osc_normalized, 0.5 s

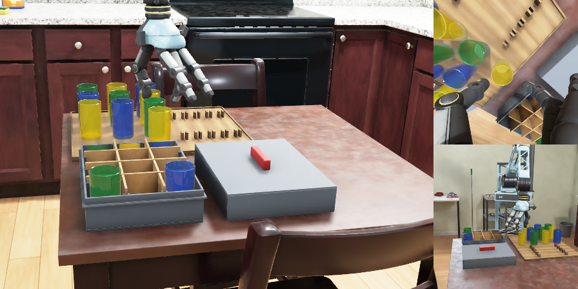R 723 209 908, 4 -2 -100, 87 -49 5, 67, tips 0 -47 176, 30 124 157, 0 44 178, -30 125 157. Camera 1056 -1082 1247, -14 93 -33, 99 16 3

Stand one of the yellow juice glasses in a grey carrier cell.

[-0.022, 0.042, -0.070, 0.000, -0.002, 0.004, 0.10, 0.000, 0.000, 0.000, 0.000, 0.000, 0.000, 0.000, 0.000, 0.000, 0.000, 0.000, 0.000]
